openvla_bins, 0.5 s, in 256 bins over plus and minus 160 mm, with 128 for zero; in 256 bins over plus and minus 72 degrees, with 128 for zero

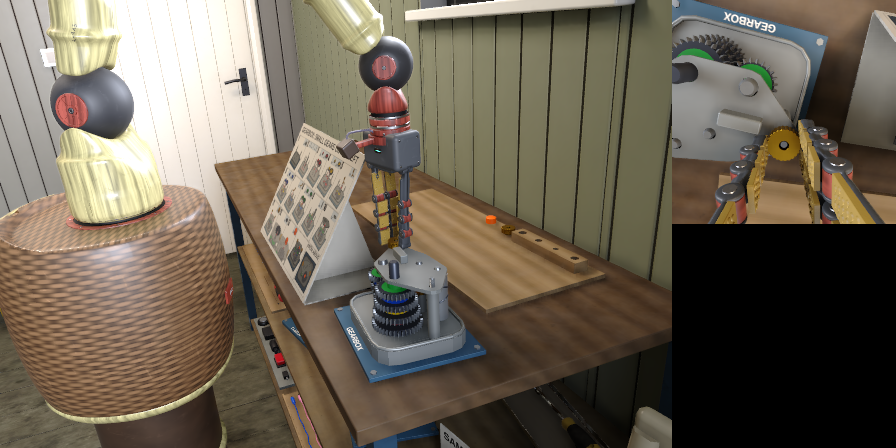R 103 16 894, 10 93 36, -51 -27 82, 27. Base. Camera 494, -10 -93 -36

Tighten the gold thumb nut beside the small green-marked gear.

126 128 128 122 70 106 81 128 128 128
